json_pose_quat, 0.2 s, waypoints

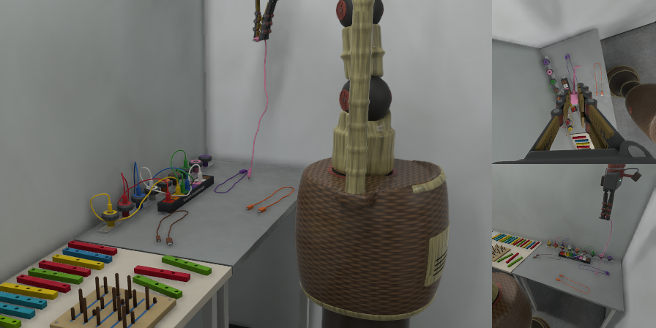R 564 -373 533, 14 1 -99, -99 6 -14, 16. Base. Camera -595 1581 734, 51 -82 -28, -85 -53 0
{"arm": {"position": [0.564, -0.373, 0.533], "rotation": [0.053, -0.686, 0.725, -0.045], "gripper": 0.016}, "base": [0.000, 0.000, 0.000]}

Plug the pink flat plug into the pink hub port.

{"arm": {"position": [0.563, -0.371, 0.497], "rotation": [0.038, -0.557, 0.828, -0.049], "gripper": 0.000}}
